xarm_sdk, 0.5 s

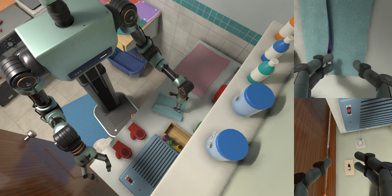R 511 -260 1211, 77 0 -64, 0 100 0, 45, tips 0 -32 145, 12 31 146, -12 30 146. L 456 339 912, 3 -7 -100, -48 87 -7, 38, tips 0 28 145, 12 -27 147, -12 -27 147. Base. Camera 617 -85 2033, -28 24 -93, 65 76 0
right.set_servo_cartesian([511.2, -260.0, 1211.2, 180.0, 49.9, -180.0])
right.set_gripper_position(305)
right.move_thumb(0.0, -32.0, 145.2)
right.move_index(11.5, 30.6, 146.5)
right.move_middle(-11.5, 30.1, 146.4)
left.set_servo_cartesian([456.2, 338.7, 911.9, -175.7, -0.1, -151.1])
left.set_gripper_position(254)
left.move_thumb(0.0, 28.1, 145.2)
left.move_index(11.5, -26.8, 146.7)
left.move_middle(-11.5, -26.7, 146.8)
base.move(0.0, 0.0, 0.0)

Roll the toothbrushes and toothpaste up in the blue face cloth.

right.set_servo_cartesian([511.1, -259.9, 1211.2, 180.0, 49.9, -180.0])
right.set_gripper_position(306)
right.move_thumb(0.0, -32.1, 145.2)
right.move_index(11.5, 31.0, 146.8)
right.move_middle(-11.5, 31.1, 146.1)
left.set_servo_cartesian([471.5, 375.1, 896.6, -179.3, 0.1, -150.2])
left.set_gripper_position(237)
left.move_thumb(0.0, 26.7, 145.9)
left.move_index(11.5, -26.0, 146.3)
left.move_middle(-11.5, -26.0, 146.3)
base.move(-0.1, 0.2, 0.0)
